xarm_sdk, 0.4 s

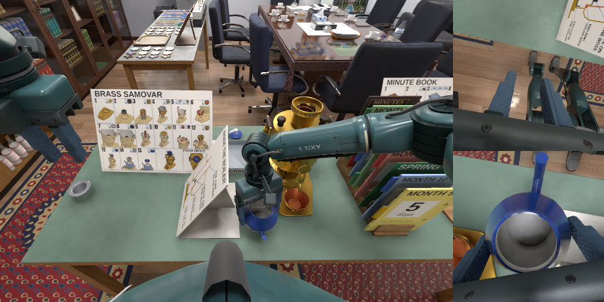R 395 -91 89, -22 -10 -97, -39 92 -1, 98. L 342 257 376, 1 0 -100, 0 -100 0, 32. Base. Head 0 45. Camera 111 0 610, 71 0 -70, 0 -100 0
right.set_servo_cartesian([395.3, -91.0, 89.0, -179.5, -13.9, -157.4])
right.set_gripper_position(754)
left.set_servo_cartesian([341.6, 257.5, 376.4, 179.9, -0.5, 0.0])
left.set_gripper_position(250)
base.move(0.0, 0.0, 0.0)
head.move(0.0, 44.7)

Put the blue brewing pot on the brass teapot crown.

right.set_servo_cartesian([395.5, -90.9, 107.3, -179.5, -14.0, -157.4])
right.set_gripper_position(680)
left.set_servo_cartesian([341.2, 257.3, 376.5, 179.9, -0.5, 0.0])
base.move(0.0, -0.2, 0.0)
head.move(0.2, 44.7)
